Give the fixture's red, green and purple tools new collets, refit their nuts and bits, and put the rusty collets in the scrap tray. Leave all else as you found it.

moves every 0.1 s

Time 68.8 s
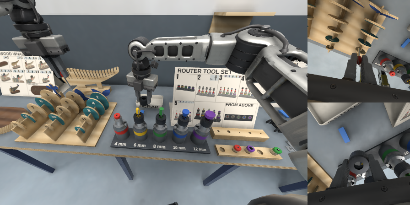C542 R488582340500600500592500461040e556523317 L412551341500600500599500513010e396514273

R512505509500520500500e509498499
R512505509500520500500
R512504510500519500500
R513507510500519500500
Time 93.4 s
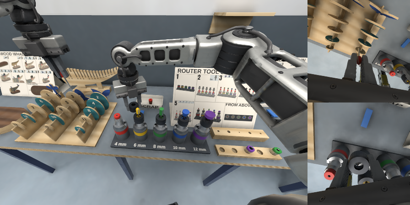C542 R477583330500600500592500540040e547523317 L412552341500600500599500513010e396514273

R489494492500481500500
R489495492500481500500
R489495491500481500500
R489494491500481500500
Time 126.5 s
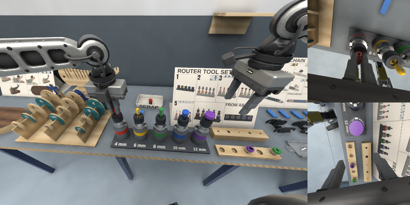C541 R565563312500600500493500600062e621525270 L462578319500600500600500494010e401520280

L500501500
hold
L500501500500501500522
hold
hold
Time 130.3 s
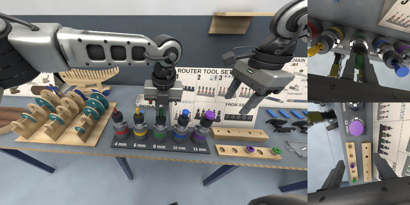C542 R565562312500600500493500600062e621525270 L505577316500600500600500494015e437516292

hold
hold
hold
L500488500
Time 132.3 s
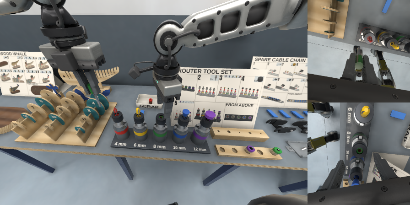C542 R506571315501600500473501596062e575498303 L452551314500600500600500494015e396510272

hold
R500500500
L501500500
R500501500500501500500
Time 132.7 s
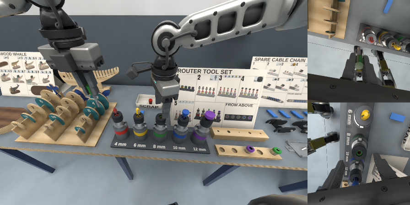C542 R505571316500600500473500596062e574498303 L452552314500600500600500494015e395510271

R500508500500504500500
R501516501500507500500
R501525501500508500500
R501530500500507500500
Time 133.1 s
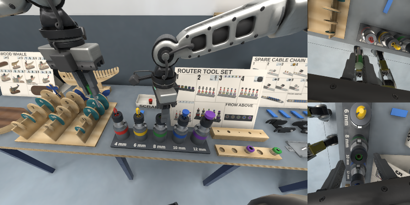C542 R506577316500600500481500598062e573500305 L452552314500600500600500494015e395510271

R500527500500504500500
R500519500
R500510500
hold
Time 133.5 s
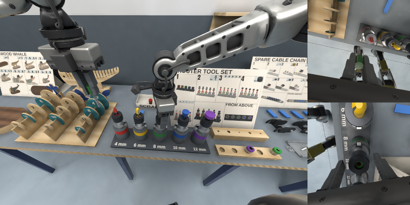C542 R506586316500600500484500599062e572503307 L452552314500600500600500494015e396510271

hold
hold
R500500500500500500460
R500500500500501500460
R500500500500501500460
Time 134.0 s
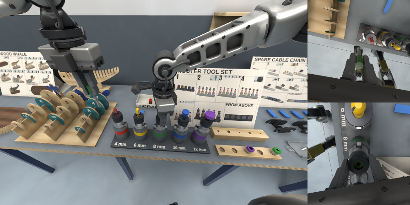C542 R506586316500600500485500599041e572503307 L452552314500600500600500494015e396510271

R500500500500500500490
R500500500501487500490
R500500500501466500490
R500500500500450500500
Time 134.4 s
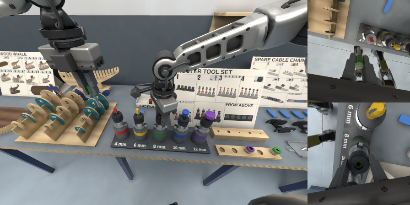C542 R506586316500600500464500593041e572504308 L452552314500600500600500494015e396510271

R500500500500444500500
R500500500500443500500
R500500499501444500500e503507502
R500499499501444500500
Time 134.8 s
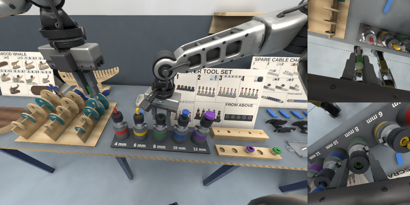C542 R506586316500600500404500528041e574509309 L452552314500600500600500494015e395510271

R500500500500444500500
R500500500500444500500
R500500500500444500500e503507502
R500500500500444500500
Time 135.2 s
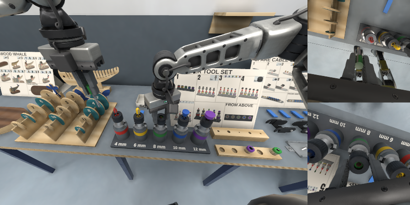C542 R506586316500600500410500457041e575512310 L452552314500600500600500494015e395510271

R500500500500445500500
R500499500500445500500e503506501
R500499499500444500500
R500499499500444500500
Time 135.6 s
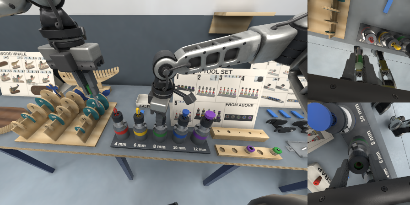C542 R506586316500600500469500405041e576515311 L452552314500600500600500494015e396510271

R500499500500444500500e503505501
R500499500500444500500
R500499500500444500500
R500499500500444500500e502505501
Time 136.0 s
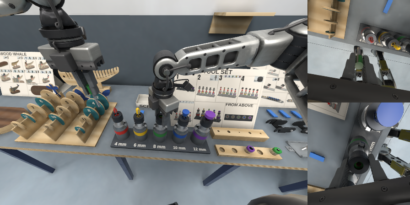C542 R506586316500600500557500418041e577518311 L452551314500600500600500494015e396510271

R500499500500444500500
R500499500500444500500
R500499500500444500500e502503500
R500499500500444500500
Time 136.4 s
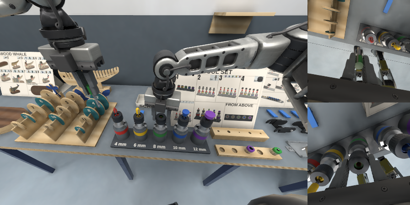C542 R506586316500600500599500486041e577520312 L452551314500600500600500494015e395510271

R500499500500444500500
R500499500500445500500
R500499500500445500500e500504501
R500499500500444500500
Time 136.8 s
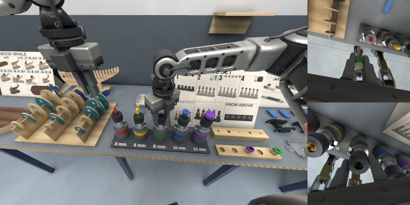C542 R506586316500600500578500563041e577523312 L452551314500600500600500494015e396510271

R500499500500444500500
R500499500500456500500e500501500
R500499500500478500500
hold
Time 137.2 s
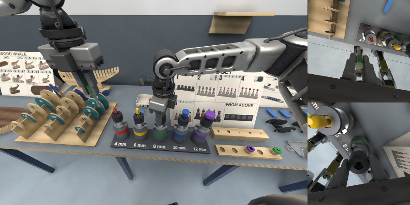C542 R506585316500600499538500592041e577523312 L452551314500600500600500494015e396510271

hold
R500500499500500500513
hold
hold
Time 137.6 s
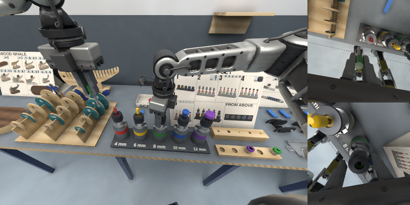C542 R506585316500600500538500592054e577523312 L452551314500600500600500494015e396510271

R500500500
R500500500500504500500
R500500500500523500500
R500500500500544500500
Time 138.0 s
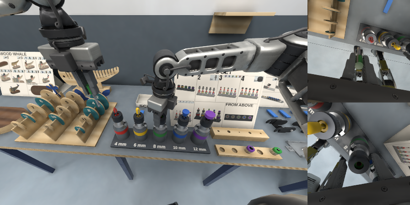C542 R506585316500600500558500582054e577523312 L452551314500600500600500494015e396510271

R500500500500555500500
R500500500500557500500e500493499
R500500500500557500500
R500500500500557500500
